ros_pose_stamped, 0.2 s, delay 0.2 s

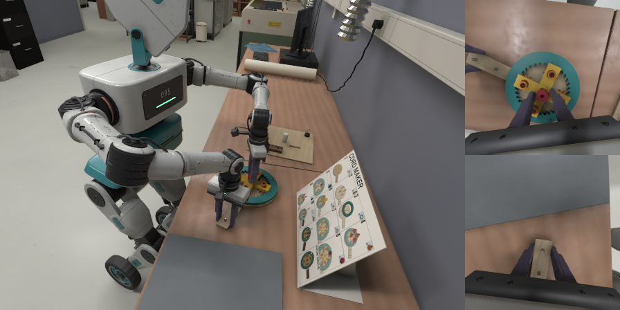R 449 -94 15, 0 0 -100, -100 1 0, 42. L 451 118 63, 0 0 -100, -54 84 0, 42. Base. Camera 690 -639 730, -32 74 -59, 89 45 8
right_pose: {position: {x: 0.4495, y: -0.0941, z: 0.0153}, orientation: {x: 0.705, y: -0.710, z: -0.001, w: 0.000}}
right_gripper: {position: 0.0418}
left_pose: {position: {x: 0.4511, y: 0.1183, z: 0.0633}, orientation: {x: -0.283, y: 0.959, z: 0.000, w: 0.000}}
left_gripper: {position: 0.0416}
base: {forward: 0.0000, left: 0.0000, turn_left: 0.000}

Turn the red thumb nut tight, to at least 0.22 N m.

right_pose: {position: {x: 0.4494, y: -0.0939, z: 0.0153}, orientation: {x: 0.706, y: -0.708, z: -0.001, w: 0.000}}
right_gripper: {position: 0.0319}
left_pose: {position: {x: 0.4512, y: 0.1187, z: 0.0635}, orientation: {x: -0.666, y: 0.746, z: 0.000, w: 0.001}}
left_gripper: {position: 0.0286}
base: {forward: 0.0001, left: 0.0001, turn_left: 0.000}
